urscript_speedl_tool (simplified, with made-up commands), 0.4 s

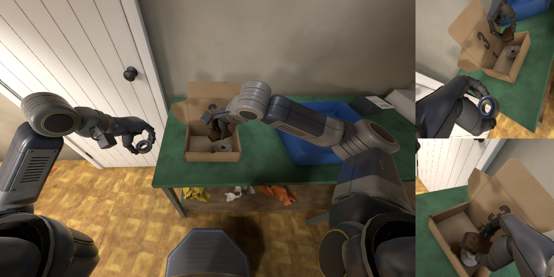R 45 393 360, 1 100 -1, -38 1 93, 33, tips 14 22 125, 24 69 125, 6 70 125, -10 44 56, -22 42 51. L -219 381 290, 0 100 0, -57 0 -82, 43, tips 15 -15 124, 24 -73 125, 6 -73 125, -10 -43 56, -22 -42 51. Base. Head 0 50. Camera 553, 0 77 64, 100 0 0

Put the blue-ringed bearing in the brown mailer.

right: speedl(in_tool([0.121, 0.120, 0.076, -0.01, 0.01, 0.21]), a=5)
right: rq_move(208)
right: set_thumb([0.000, 0.000, 0.000])
right: set_index([0.000, 0.000, 0.000])
right: set_middle([0.000, 0.000, 0.000])
right: set_ring([0.000, 0.000, 0.000])
right: set_little([0.000, 0.000, 0.000])
left: speedl(in_tool([-0.002, 0.001, 0.001, 0.00, 0.00, 0.00]), a=5)
left: rq_move(179)
left: set_thumb([0.000, 0.000, 0.000])
left: set_index([0.000, 0.000, 0.000])
left: set_middle([0.000, 0.000, 0.000])
left: set_ring([0.000, 0.000, 0.000])
left: set_little([0.000, 0.000, 0.000])
set_base([0.000, 0.000, 0.000])
set_head([0.00, 0.00])
